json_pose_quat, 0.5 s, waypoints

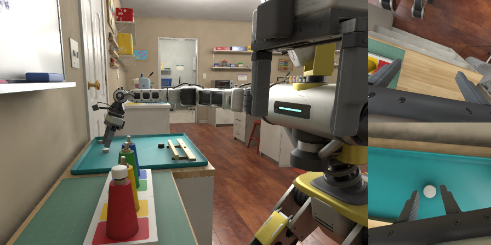R 556 -546 43, 35 7 -93, 21 -98 0, 42. L 340 253 269, 0 0 -100, 0 100 0, 110. Base. Camera 535 459 304, -30 -94 -18, -95 31 0
{"right": {"position": [0.556, -0.546, 0.043], "rotation": [0.017, -0.978, -0.106, -0.181], "gripper": 0.042}, "left": {"position": [0.340, 0.253, 0.269], "rotation": [0.000, 0.000, 1.000, 0.000], "gripper": 0.110}, "base": [0.000, 0.000, 0.000]}

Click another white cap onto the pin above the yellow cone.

{"right": {"position": [0.557, -0.544, 0.020]}}
